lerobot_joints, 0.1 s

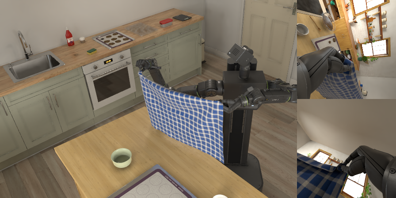R joints -19 67 104 95 90 -60 -14, 245 -651 1369, 95 -20 -24, 22 -11 97, 0, tips 14 33 103, 14 46 104, 5 38 53, -8 36 47, -18 35 43. L joints 116 10 -87 70 126 -22 109, 556 -195 1354, -17 -96 23, -83 26 50, 0, tips 13 -35 105, 15 -44 106, 5 -38 53, -9 -36 47, -18 -35 43. Torso joints 672. Camera 1780 -265 2217, -81 -19 -56, -16 98 -10
{"right_j1.pos": -18.5, "right_j2.pos": 67.5, "right_j3.pos": 103.8, "right_j4.pos": 95.4, "right_j5.pos": 89.9, "right_j6.pos": -59.7, "right_j7.pos": -13.8, "right_grip.pos": 0, "right_thumb_x.pos": 13.9, "right_thumb_y.pos": 33.2, "right_thumb_z.pos": 102.9, "right_index_x.pos": 13.9, "right_index_y.pos": 45.6, "right_index_z.pos": 103.8, "right_middle_x.pos": 5.5, "right_middle_y.pos": 37.7, "right_middle_z.pos": 52.8, "right_ring_x.pos": -8.4, "right_ring_y.pos": 36.3, "right_ring_z.pos": 46.9, "right_little_x.pos": -18.5, "right_little_y.pos": 34.8, "right_little_z.pos": 42.6, "left_j1.pos": 115.7, "left_j2.pos": 10.2, "left_j3.pos": -87.4, "left_j4.pos": 69.8, "left_j5.pos": 126.5, "left_j6.pos": -22.0, "left_j7.pos": 108.6, "left_grip.pos": 0, "left_thumb_x.pos": 12.6, "left_thumb_y.pos": -35.2, "left_thumb_z.pos": 105.3, "left_index_x.pos": 14.7, "left_index_y.pos": -43.9, "left_index_z.pos": 105.8, "left_middle_x.pos": 5.2, "left_middle_y.pos": -37.9, "left_middle_z.pos": 52.6, "left_ring_x.pos": -8.5, "left_ring_y.pos": -36.3, "left_ring_z.pos": 47.0, "left_little_x.pos": -18.3, "left_little_y.pos": -34.7, "left_little_z.pos": 42.7, "t1.pos": 672.1}

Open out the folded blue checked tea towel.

{"right_j1.pos": -21.3, "right_j2.pos": 73.3, "right_j3.pos": 97.6, "right_j4.pos": 84.0, "right_j5.pos": 92.5, "right_j6.pos": -54.1, "right_j7.pos": -30.4, "right_grip.pos": 0, "right_thumb_x.pos": 14.3, "right_thumb_y.pos": 41.7, "right_thumb_z.pos": 99.8, "right_index_x.pos": 14.9, "right_index_y.pos": 37.6, "right_index_z.pos": 100.5, "right_middle_x.pos": 5.4, "right_middle_y.pos": 37.7, "right_middle_z.pos": 52.8, "right_ring_x.pos": -8.4, "right_ring_y.pos": 36.4, "right_ring_z.pos": 46.6, "right_little_x.pos": -18.2, "right_little_y.pos": 34.8, "right_little_z.pos": 43.0, "left_j1.pos": 117.5, "left_j2.pos": 5.6, "left_j3.pos": -91.7, "left_j4.pos": 64.7, "left_j5.pos": 125.2, "left_j6.pos": -18.2, "left_j7.pos": 113.7, "left_grip.pos": 0, "left_thumb_x.pos": 14.5, "left_thumb_y.pos": -54.0, "left_thumb_z.pos": 97.6, "left_index_x.pos": 16.9, "left_index_y.pos": -26.3, "left_index_z.pos": 97.8, "left_middle_x.pos": 5.2, "left_middle_y.pos": -37.9, "left_middle_z.pos": 52.5, "left_ring_x.pos": -8.6, "left_ring_y.pos": -36.5, "left_ring_z.pos": 46.9, "left_little_x.pos": -17.9, "left_little_y.pos": -34.7, "left_little_z.pos": 42.6, "t1.pos": 671.7}
